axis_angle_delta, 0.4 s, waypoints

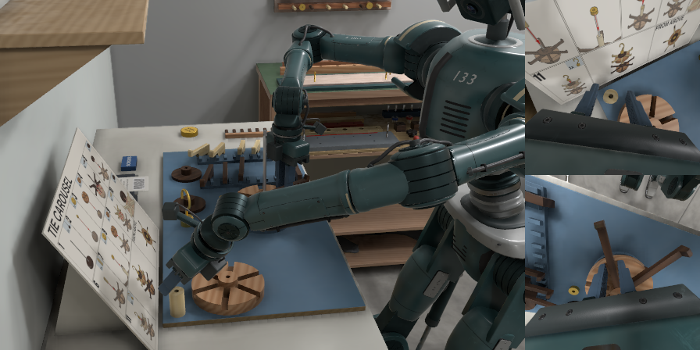R 394 -191 82, 3 2 -100, -41 91 0, 20. L 686 132 87, 43 -41 -80, -70 -72 -1, 48. Base. Camera 759 1068 756, -22 -87 -44, -97 24 1

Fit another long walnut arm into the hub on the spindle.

right position: 0.2 -1.1 3.0; rotation: 0.00 -0.01 -1.00 7.6; gripper: 2.3
left position: 0.1 0.0 0.0; rotation: 0.76 -0.46 0.45 0.2
base: 0.0 0.0 0.0
